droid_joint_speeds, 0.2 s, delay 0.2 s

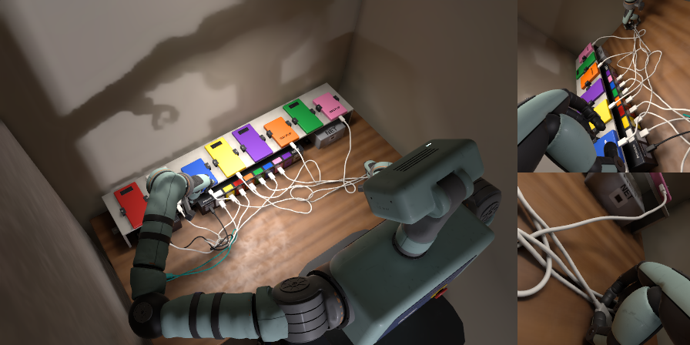R joints -11 20 -6 117 15 -89 60, 338 -358 801, -8 -18 -98, 91 -42 0, 2, tips 14 28 90, 15 49 91, 5 36 57. L joints 48 67 -38 103 120 -77 -17, 473 228 1043, 9 2 -100, -26 97 0, 9, tips 15 -24 90, 14 -55 92, 5 -36 62. Torso joints 317. Base. Camera -86 446 2074, 44 -32 -84, -56 -83 2

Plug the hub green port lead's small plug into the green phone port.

[-0.13, 0.00, 0.02, 0.15, 0.01, -0.03, -0.01, 1.00, 0.000, 0.000, 0.000, 0.000, 0.000, 0.000, 0.000, 0.000, -0.007, 0.00, 0.00, 0.00, -0.01, 0.00, 0.00, -0.01, 0.89, 0.000, 0.000, 0.000, 0.000, 0.000, 0.000, 0.000, 0.000, 0.000, 0.000, 0.000, 0.000, 0.00]
